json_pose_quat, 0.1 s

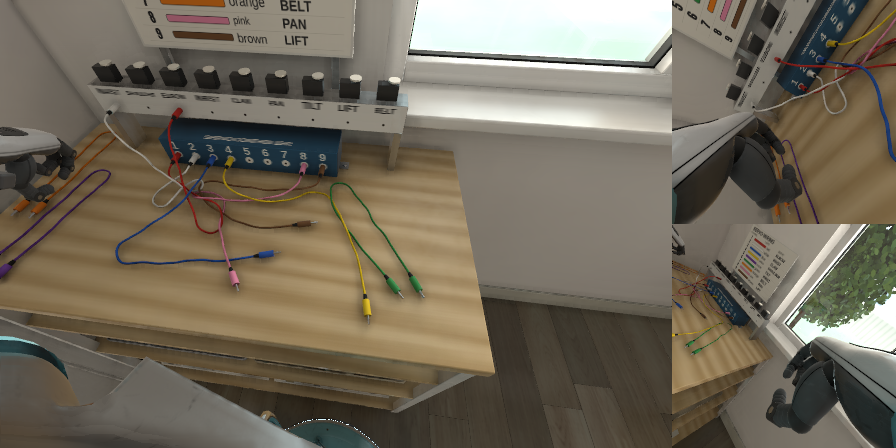R 433 -303 255, 16 23 -96, 76 59 27, 10, tips 17 29 106, 18 65 107, 6 44 74. L 322 605 103, -10 26 -96, -96 -28 2, 10, tips 18 -29 107, 18 -65 108, 6 -44 74. Base. Camera 181 28 451, 56 23 -79, 38 -92 0
{"right": {"position": [0.433, -0.303, 0.255], "rotation": [0.022, 0.428, 0.893, 0.140], "gripper": 0.010, "thumb": [0.017, 0.029, 0.106], "index": [0.018, 0.065, 0.107], "middle": [0.006, 0.044, 0.074]}, "left": {"position": [0.322, 0.605, 0.103], "rotation": [0.076, -0.792, 0.594, 0.121], "gripper": 0.010, "thumb": [0.018, -0.029, 0.107], "index": [0.018, -0.065, 0.108], "middle": [0.006, -0.044, 0.074]}, "base": [0.000, 0.000, 0.000]}

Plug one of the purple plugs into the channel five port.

{"right": {"gripper": 0.011, "middle": [0.006, 0.044, 0.073]}, "left": {"position": [0.289, 0.619, 0.094], "rotation": [0.065, -0.872, 0.469, 0.126], "thumb": [0.018, -0.029, 0.106]}}
